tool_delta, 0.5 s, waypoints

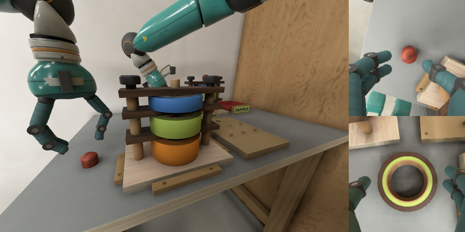R -8 113 441, 48 86 17, 35 -1 -94, 109, tips 0 -64 146, 12 63 146, -12 62 146. L -197 123 219, 0 100 -1, 75 1 66, 44, tips 0 31 145, 12 -30 146, -12 -30 147. Base. Head -25 18. Camera 1008, 0 32 95, 100 0 0

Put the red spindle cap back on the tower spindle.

R499500502500500500512t500492500i500508500m500508500 L496504511501501500501t500500500i500500500m500500500
